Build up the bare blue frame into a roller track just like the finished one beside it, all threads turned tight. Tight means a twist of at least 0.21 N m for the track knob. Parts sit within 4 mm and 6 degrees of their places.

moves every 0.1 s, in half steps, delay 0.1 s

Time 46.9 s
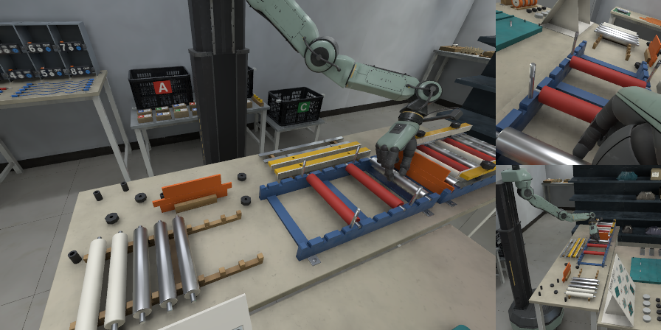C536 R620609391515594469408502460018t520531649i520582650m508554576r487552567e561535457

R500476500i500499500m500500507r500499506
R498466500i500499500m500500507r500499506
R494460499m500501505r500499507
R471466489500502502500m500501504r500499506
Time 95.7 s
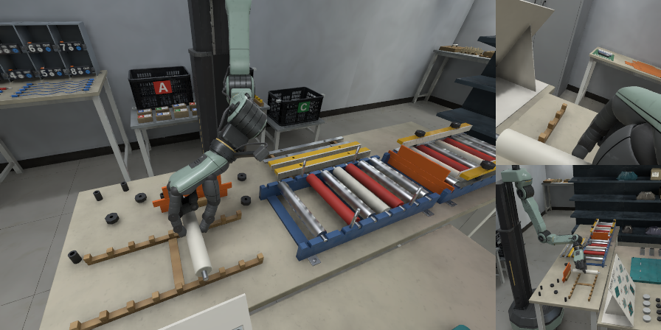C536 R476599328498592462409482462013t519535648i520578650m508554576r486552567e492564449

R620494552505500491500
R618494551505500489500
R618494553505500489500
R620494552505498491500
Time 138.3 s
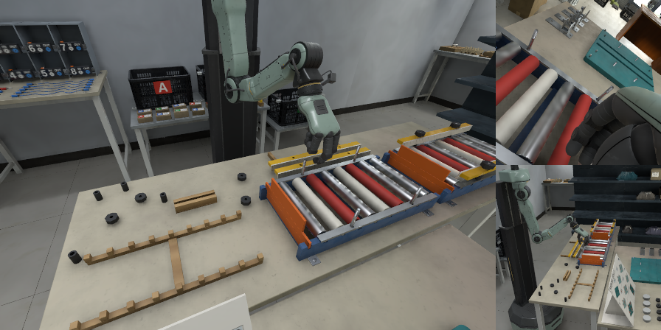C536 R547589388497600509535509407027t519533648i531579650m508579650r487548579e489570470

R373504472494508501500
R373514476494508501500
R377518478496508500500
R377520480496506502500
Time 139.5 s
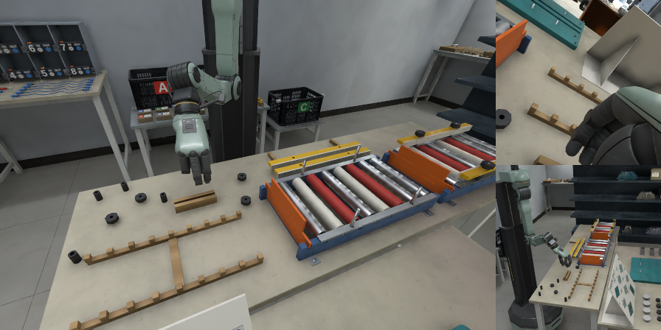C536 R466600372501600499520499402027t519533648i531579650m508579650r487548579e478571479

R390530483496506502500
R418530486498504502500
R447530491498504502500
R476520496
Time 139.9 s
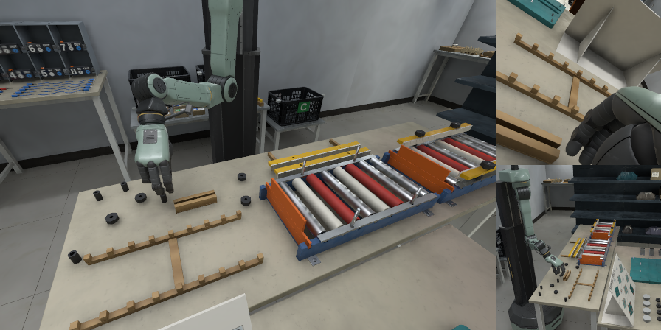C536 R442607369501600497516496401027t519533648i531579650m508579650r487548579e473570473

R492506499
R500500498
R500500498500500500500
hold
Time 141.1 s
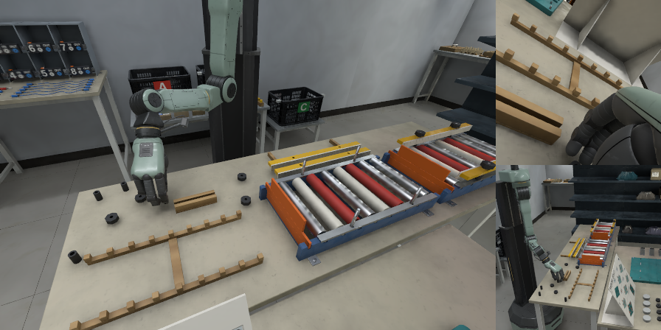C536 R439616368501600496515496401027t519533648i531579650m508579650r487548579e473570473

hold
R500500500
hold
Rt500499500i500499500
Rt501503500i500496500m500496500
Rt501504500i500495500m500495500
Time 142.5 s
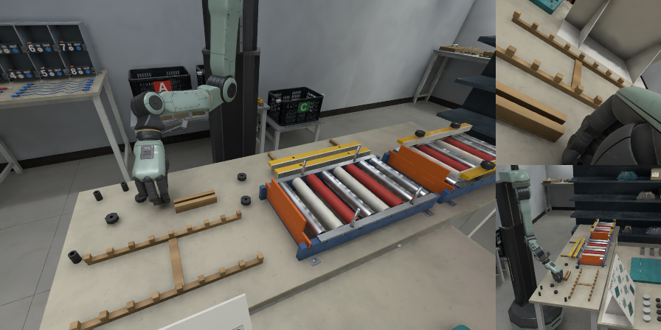C536 R439617368501600496515496401009t520539649i531567651m508568650r487548579e473571473

Rt501508498i499497498m499498498r500501498
Rt501515496i498497497m499497497r500500496
R500496500i499495498m499496498
R500488500i499493498m500495498r500500497
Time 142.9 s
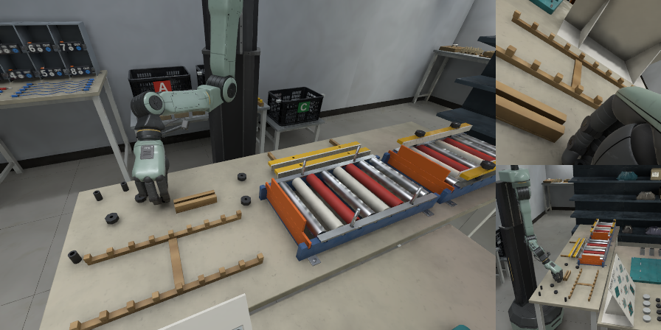C536 R439617368501600496515496401007t520541648i531566650m508567649r487549578e473571473

R500480500r500500497
R500476500r500500497
R510468497r500500497
R525454493r500501497
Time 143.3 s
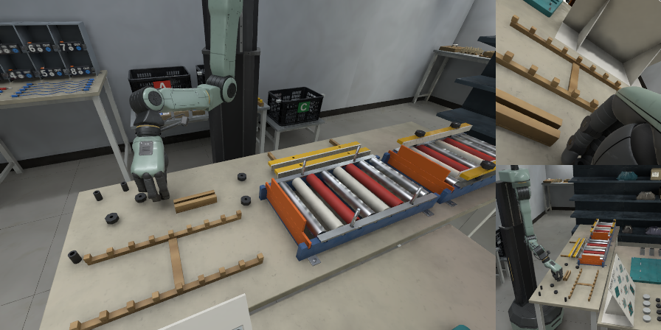C536 R439614368501600496515496401006t519542648i532565650m508567649r487548573e473570473

R553452487
R580456480t502511497r500501497
R602462476
R616468472
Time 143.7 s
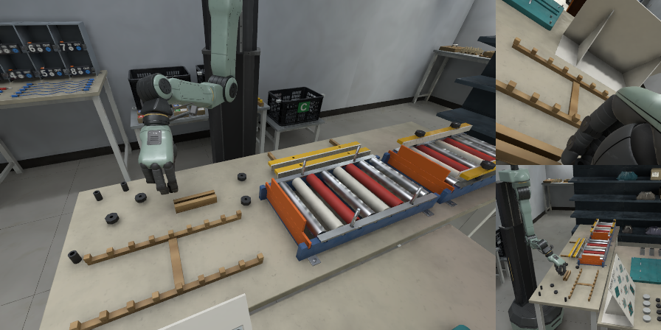C536 R450604365500600496515496401006t519542648i532565650m508567649r487550570e474571473

R622472470500500498500r500502498
R624474470
R624476470
R624476470
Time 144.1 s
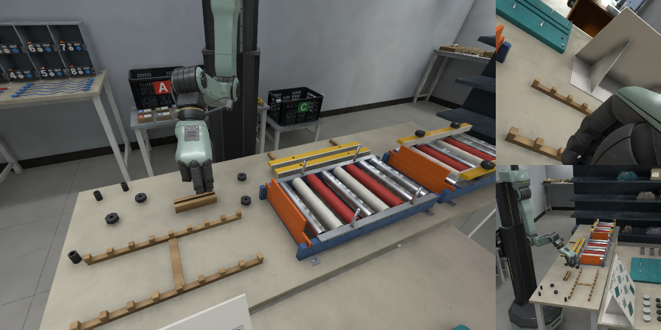C536 R476597359500600496514496401006t520541648i532565650m508567649r487551567e478570471

R622476470
R624478470
R623478468
R624478470
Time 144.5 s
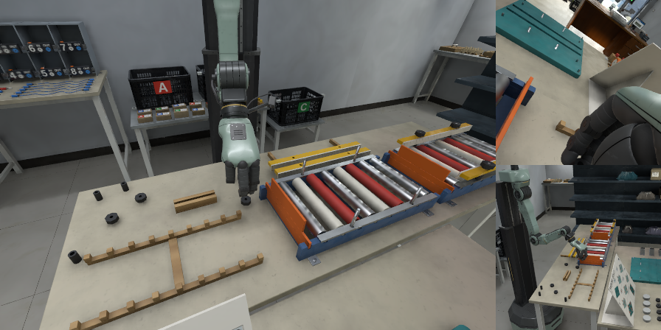C536 R504592353500600496514496401006t520541648i532565650m508567649r487552567e483569463

R624480470
R624480470
R624482470
R622484470
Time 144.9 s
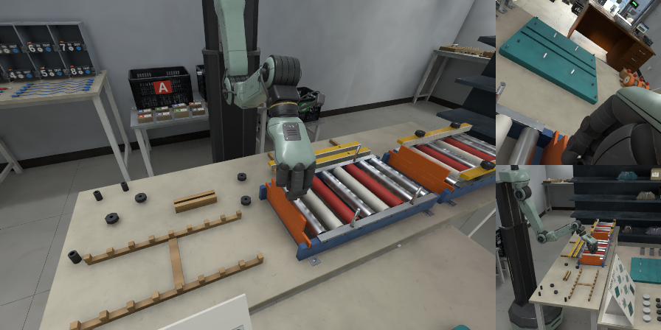C536 R531588346500600496514496401006t520541648i532565650m508567649r487552567e493565451

R616488470
R606494473
R582502480
R555508487
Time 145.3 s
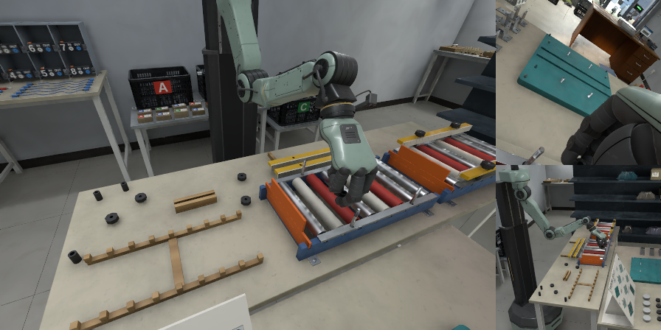C536 R557586340500600496514496401006t520541648i532565650m508567649r487552567e506558441

R527510493
hold
hold
hold
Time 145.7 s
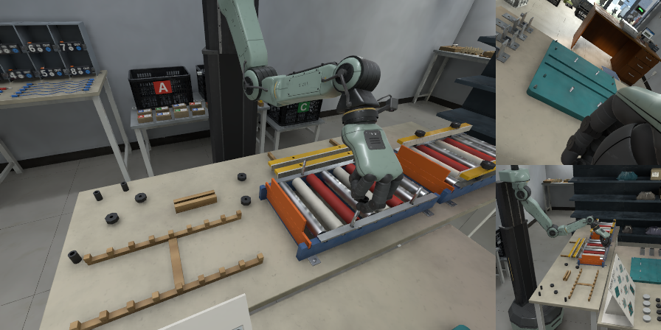C536 R565587338500600496515496401006t520541648i532565650m508567649r487552567e510555438

hold
hold
R498500498
hold
R498500500
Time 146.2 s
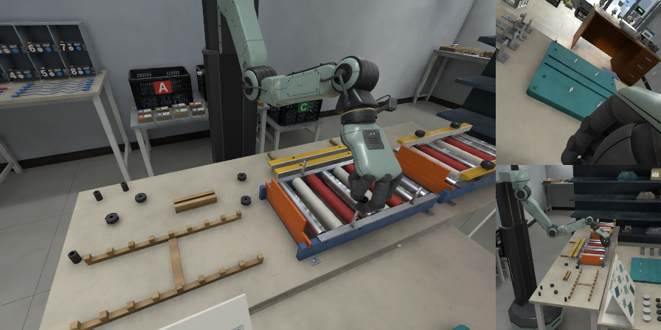C536 R564587338501600496515496401006t520541648i532565650m508567649r487552567e510555438

hold
hold
R500506502498500500500t503511497i497493497
R500510502498500498500
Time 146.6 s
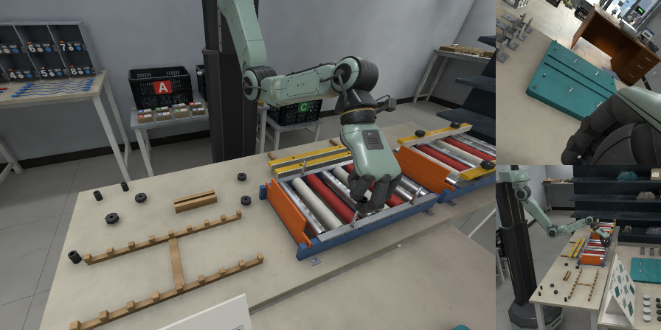C536 R564587338501600496515496401006t520541648i532565650m508567649r487552567e509555438

R500512502
R500510500
R500510500
R500508500
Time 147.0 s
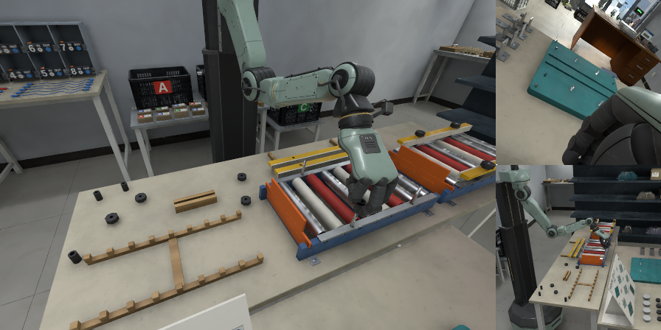C536 R564590338502600495515495401006t520541648i530566650m508566649r487552567e509556440

R500506500
hold
hold
Rt501512496
hold
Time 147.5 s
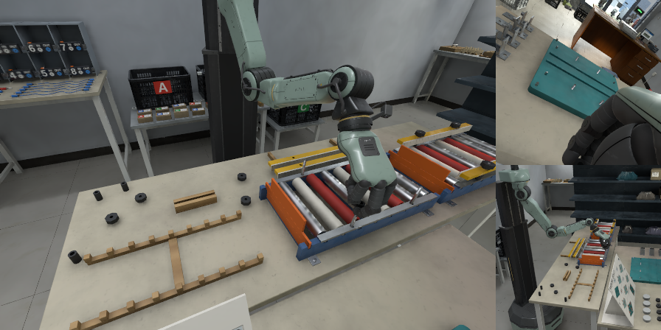C536 R564591338502600495515495401006t520541648i530566650m508566649r487552567e509556440

hold
R502498500
hold
hold
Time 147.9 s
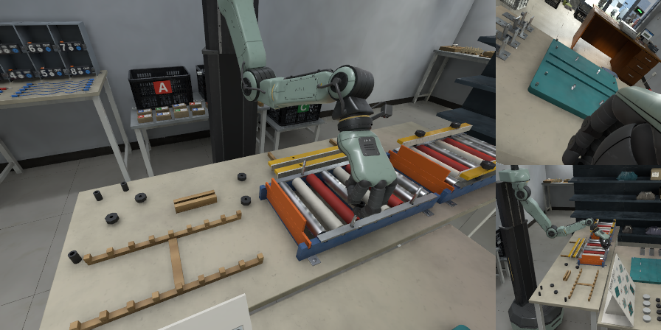C536 R564591338502600495515495401006t520541648i530566650m508566649r487552567e509556440

hold
R500522500
R500542500
R498550500
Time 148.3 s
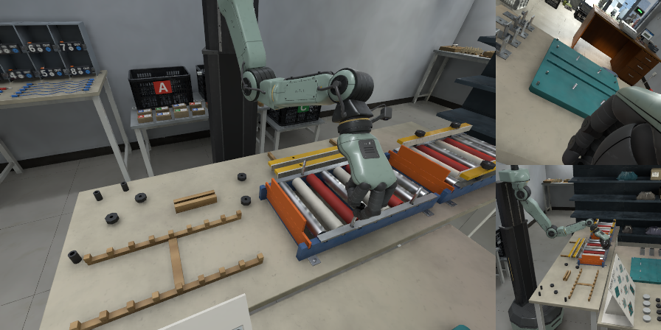C536 R565594338501600495515495401006t520541648i530566650m508566649r487552567e509556440

R500544500
R500536502
R500524502
R498512500
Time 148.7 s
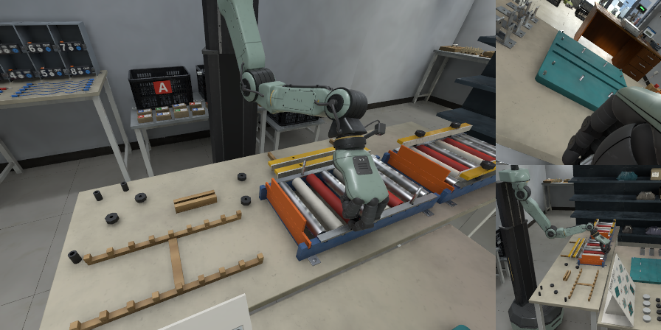C536 R565603338502600495515495401006t520541648i530566650m508566649r487552567e508557441

hold
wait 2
Rt500506499i500496499m500498500
Rt500501500i500499500m500499500
Rt500499500i500501500m500501500
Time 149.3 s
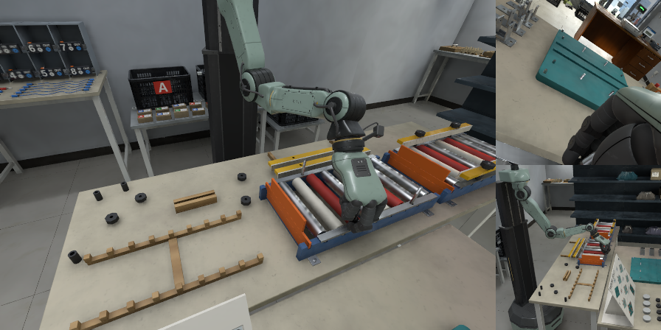C536 R565604338502600495515495401006t520541648i530566650m508567650r487552567e507558441

hold
Rt500499499i499501499m500501499
Ri499501500m500502500
Rt500495500i500506500m500506500r500500501
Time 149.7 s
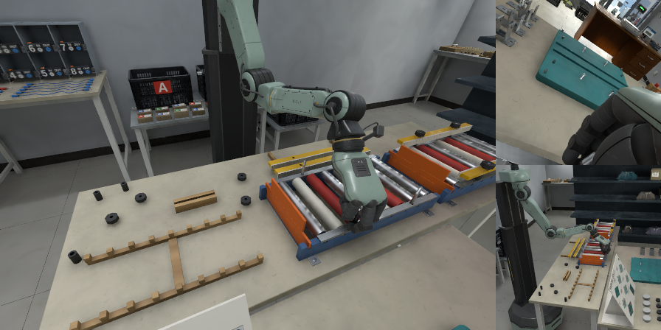C536 R565604338502600495515495401009t519539648i530568650m508568649r487552567e507558441

Rt500490500i500513499m500513500r500498506
Rt500493501i501511500m500510500r500497508
Ri500506500m500505500r500497508
Rt500501501r500499506
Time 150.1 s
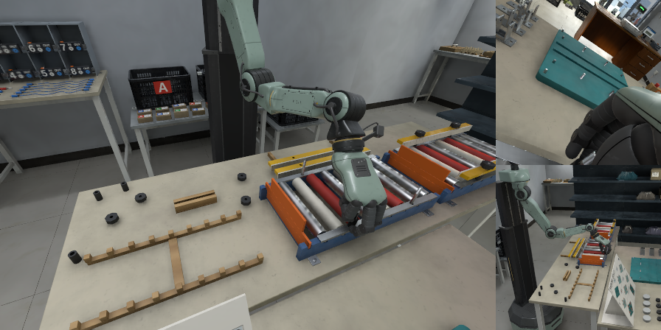C536 R565604338502600495515495401028t519531648i530578649m508579649r487550572e507558442

Rt500503500i500499500r500500504
R500492500t500502500r500500503
R500478500
R500466500
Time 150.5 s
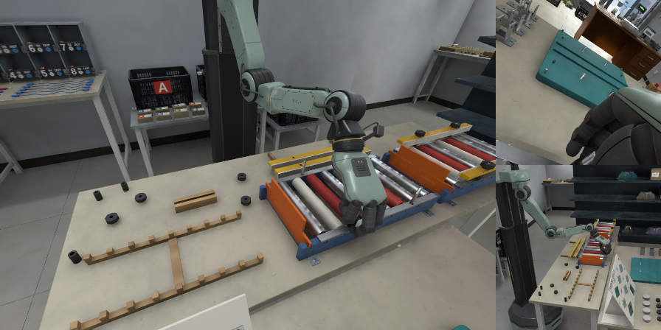C536 R564603338502600495515495401027t519533649i530579650m508579649r487548579e507558442

R500458500
R500454500
R500454500
R486460503
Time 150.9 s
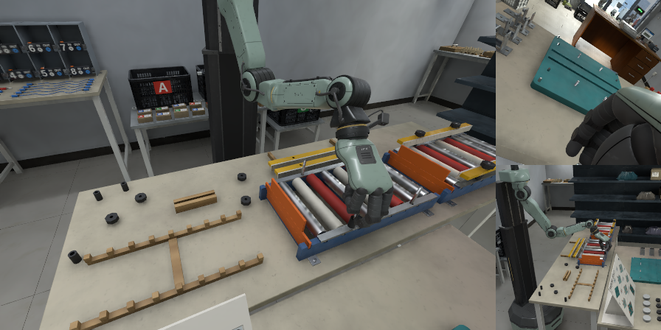C536 R565594338502600495515494401027t519533649i530579650m508579649r487548579e508557440

R459472508
R425484515
R394496523
R376504528
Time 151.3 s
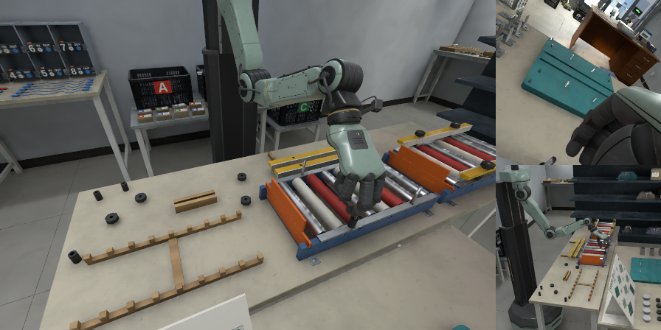C536 R556588340502600495515494401027t519533649i530579650m508579649r487548580e504559442

R372508531
R374512531
R374514531
R375516532
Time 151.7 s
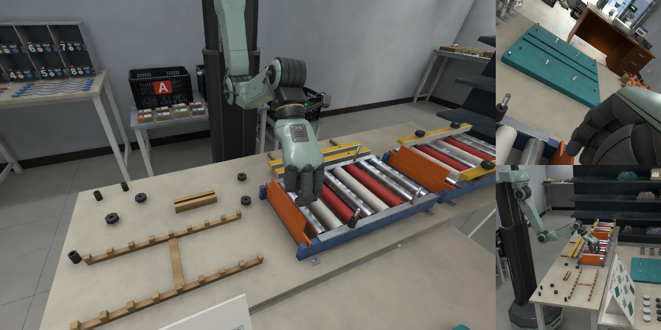C536 R529589346502600494515494401027t519533649i530579650m508579649r487548580e491566453

R377516532
R375518532
R375518532
R377518534
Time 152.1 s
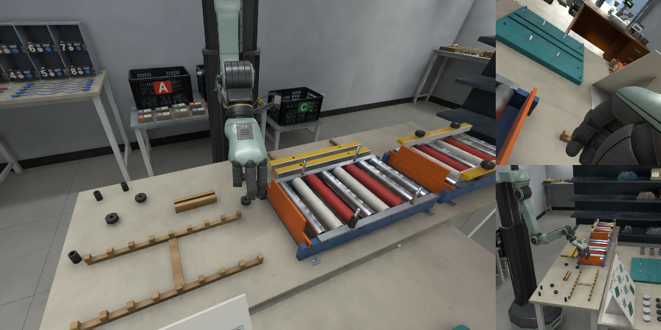C536 R501593353502600495515494401027t519533649i530579650m508579649r487548580e481569465

R377518534
R377520534
R377518532
R377518532502500504500
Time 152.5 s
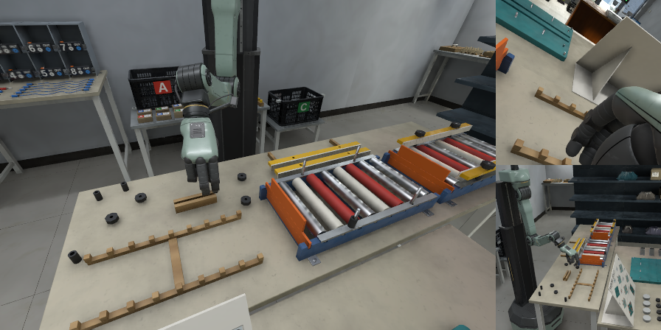C536 R474596361502600494515494401027t519533649i530579650m508579649r487548580e477571472

R377518532
R377520532
R375518532
R375518532
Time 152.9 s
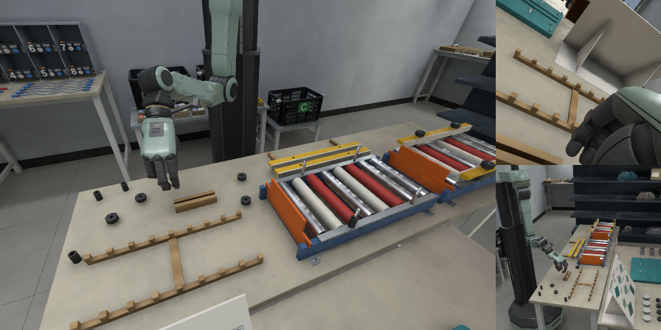C536 R446601368502600495515495401027t519533649i530579650m508579649r487548580e473571473

R377520532
R383520532
R390520529
R412520523
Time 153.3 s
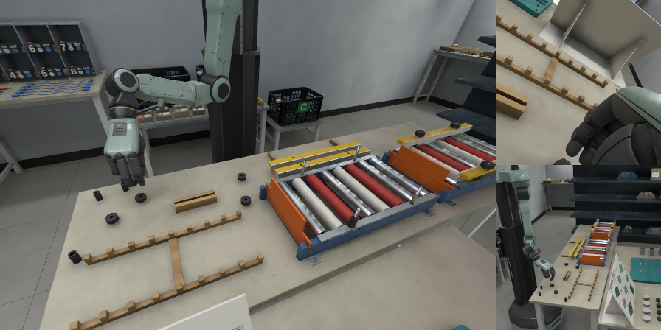C536 R419605375502600495515495401027t519533649i530579650m508579649r487548580e465569469

R441520516
R469514507
R488506503
hold
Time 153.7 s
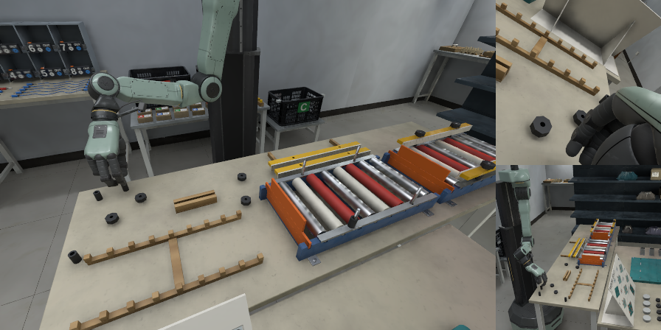C536 R405609379502600495515495401027t519533649i530579650m508579649r487548580e459568466

hold
hold
R502510500
R502522500502502502500
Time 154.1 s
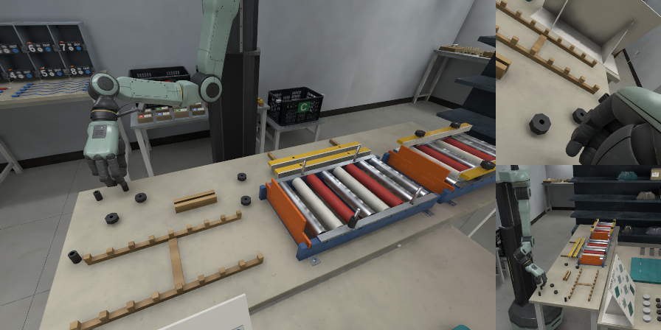C536 R405609379501600495515495401027t519533649i530579650m508579649r487548580e459568466

R502530500
R502532500
R502528500
R500518500
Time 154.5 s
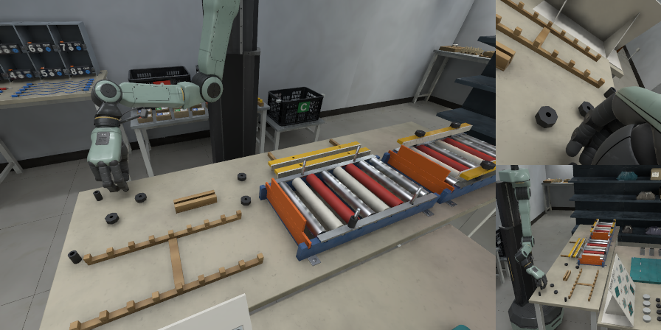C536 R405615379500600497514497401027t519533649i530579650m508579649r487548580e460568467

R500508500
hold
hold
hold
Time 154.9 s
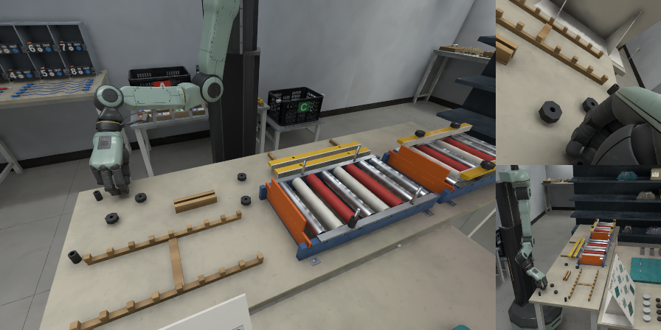C536 R405617379500600496514496401027t519533649i530579650m508579649r487548580e460568467

Rt500502500i500499500m500499500
Rt500505500i500495500m500496500
Rt500505500
Rt500505500i500495500m500496500
Rt500505500i500495500m500496500
Rt500505500i500495500m500496500
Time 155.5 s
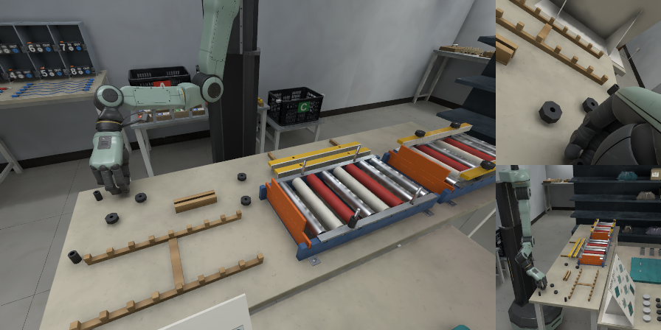C536 R405617379500600496514496401017t520538649i530574650m508575649r487548580e460568467

Rt500505500i500495500m500496500
Rt500505500i500495500m500496500
Rt500500499i500499500m500499501
Rt500505498i500498499m500499499
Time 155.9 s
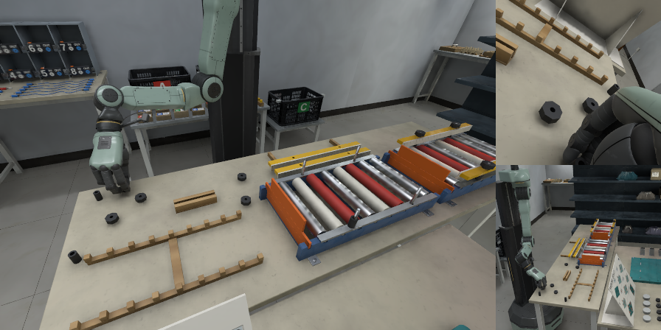C536 R405617379500600496514496401009t520542649i531569650m508571650r487548580e460568467

Rt501510497i499496498m500497498r500500497
Rt501514496i499494498m500495497r500500496
Rt501512496
R500492500i499493498m499494498r500500496
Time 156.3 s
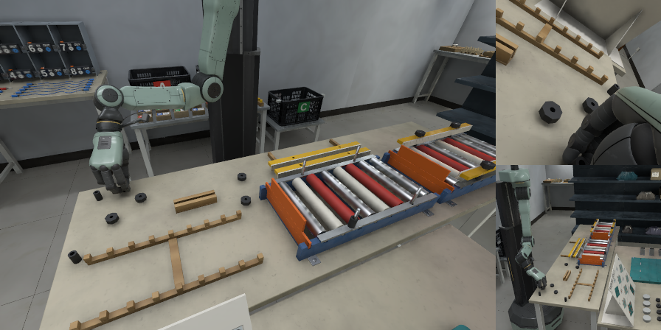C536 R405617379500600496514496401006t520544648i531568650m508571649r487548577e460568467

R500486500
R500480500r500500497
R504476500r500501497
R526470497
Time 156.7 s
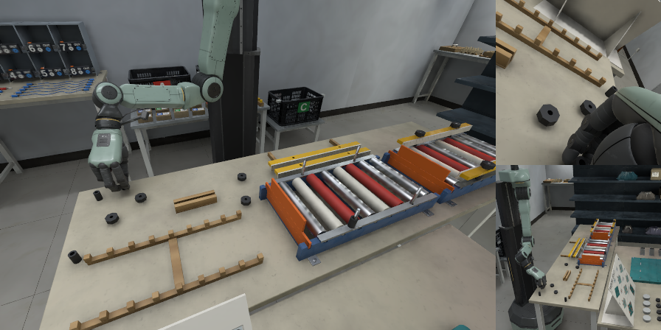C536 R405615379500600496514496401005t520544648i531568650m508570649r487548573e460568467

R552464495r500501497
R586464492
R613466489r500501497
R625470488
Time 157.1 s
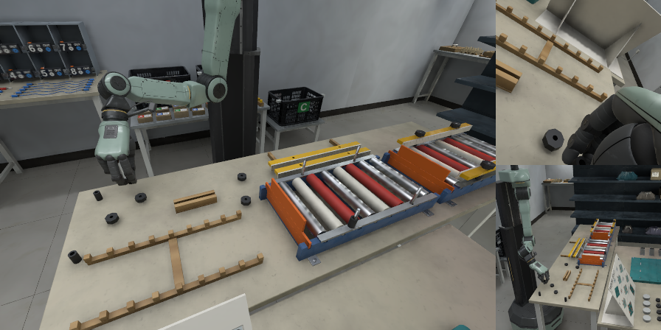C536 R416607378500600496514496401005t519544648i531567650m508570649r487550570e465569470

R627472487
R627476487r500502499
R627476487
R625478488
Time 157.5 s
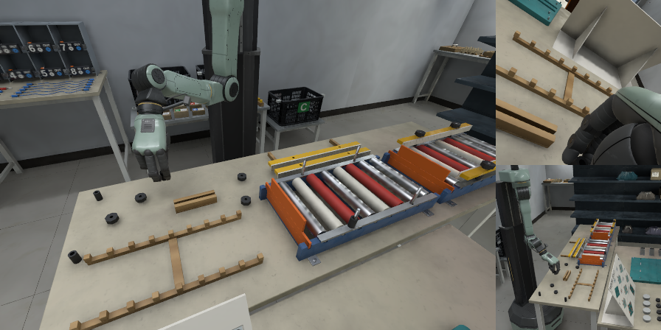C536 R444601375499600497514497401005t519544648i531567650m508570649r487551567e476571478

R623478488
R619478486
R617480488
R617482488
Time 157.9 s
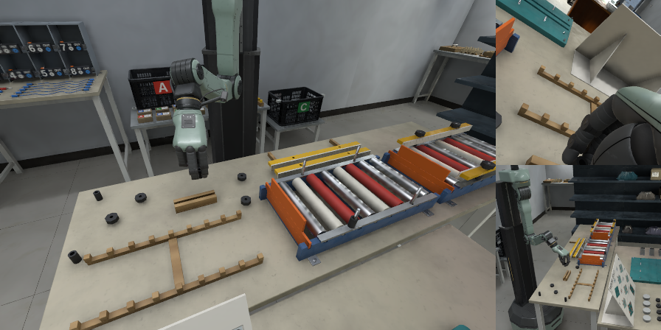C536 R471596373499600497514497401005t519544648i531567650m508570649r487552567e479571482

R615482487498498496500
R617482486
R619484488
R623484488
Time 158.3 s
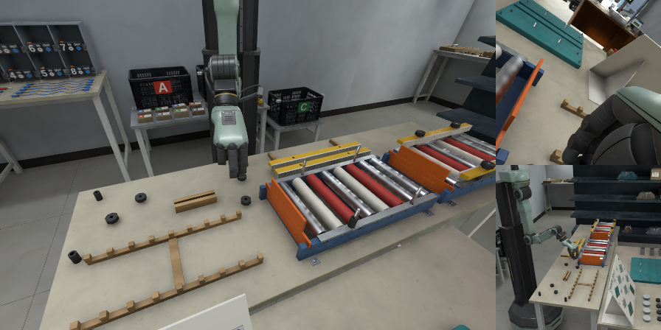C536 R497592370500600496514496401005t520544648i531567650m508570649r487552567e480571480

R627484485
R629484485
R629486485
R629488487
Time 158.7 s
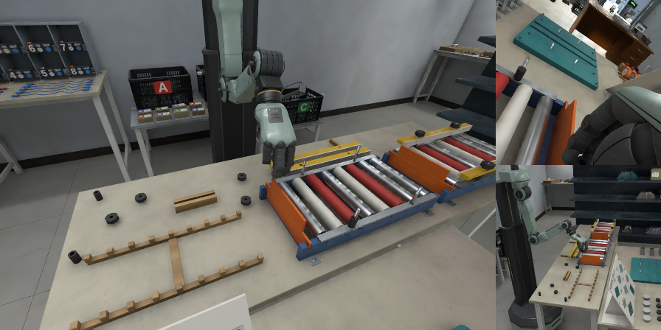C536 R525589367500600496514496401005t519544648i531567650m508570649r487552567e485570470

R629490487
R629490485
R629492485
R627492485
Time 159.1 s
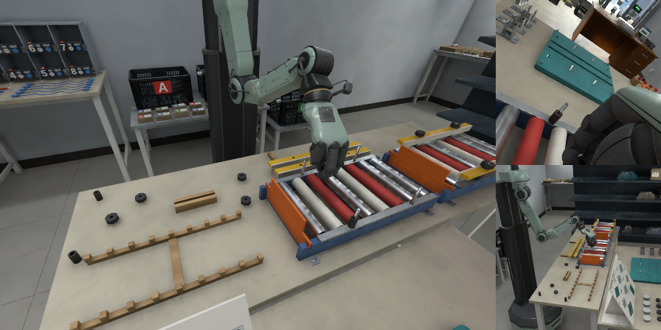C536 R553586364500600496514496401005t520544648i531567650m508570649r487552567e498566459

R627494487
R629496487
R629498485
R625498486
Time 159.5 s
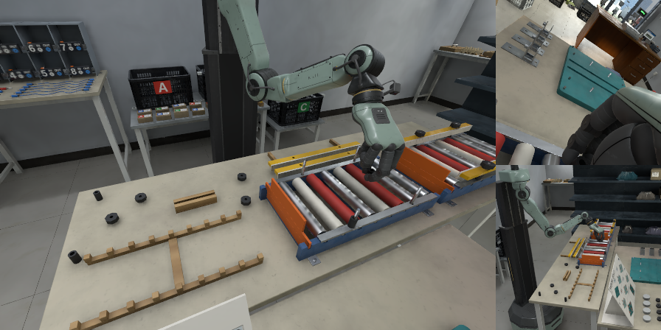C536 R582585362500600496514496401005t520544648i531567650m508570649r487552567e515558450

R615502487t502510497i498493497m500494497
R595506489
R565508492
R538508494
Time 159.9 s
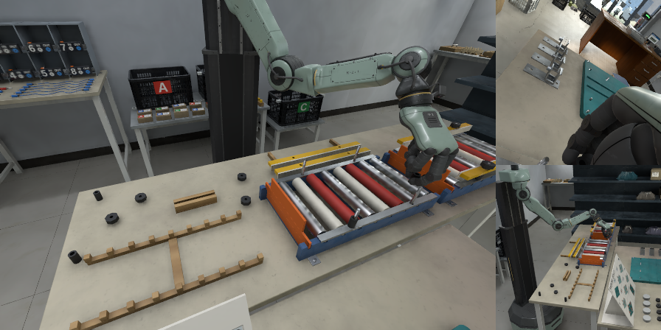C536 R607586359500600496515496401005t520544648i531567650m508570649r487552567e532546443

R514506497
hold
hold
hold
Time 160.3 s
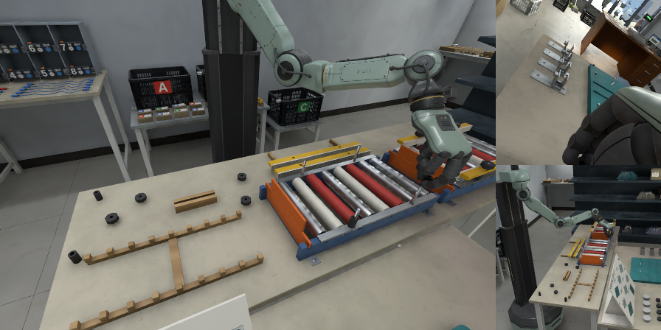C536 R612587359500600496515496401005t520544648i531567650m508569649r487552567e535543442

hold
R500506500
R500512502
R498512502500500498500
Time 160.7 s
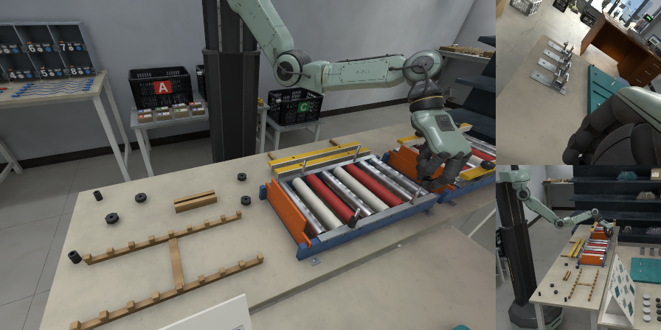C536 R612587358501600496515496401005t520544648i531567650m508569649r487552567e535543442

R498510502
R500510500
R500510500
R500506500
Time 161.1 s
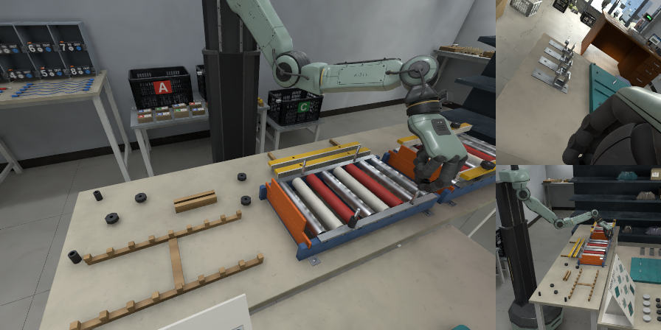C536 R612590359502600496515495401005t520544648i531567649m508569649r487552567e534544442

hold
hold
R500522500
R500544500
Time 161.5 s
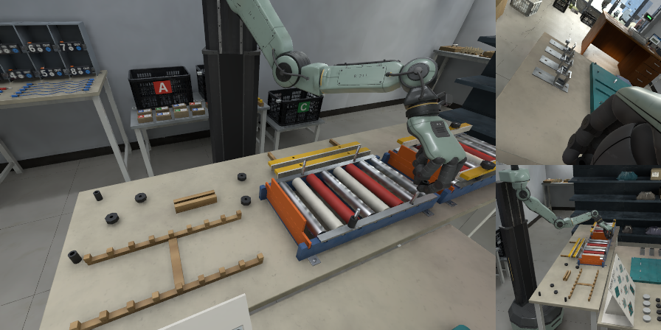C536 R612591359502600495515495401005t520544648i531567649m508569649r487552567e534544442

R500550500
R500542498t500511497m500495498
R498532500
R498522500
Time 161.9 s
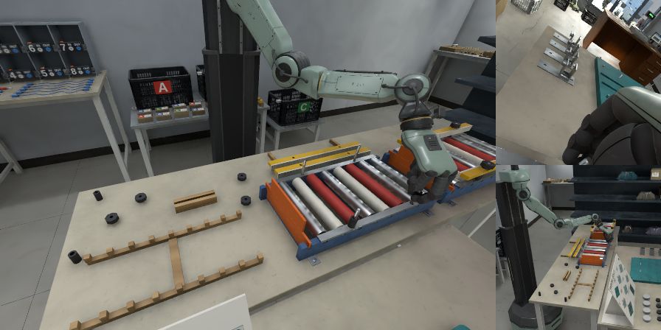C536 R612601359501600496515496401006t520543648i531567649m508569649r487552567e534545443

R500514500
R500504500
hold
hold
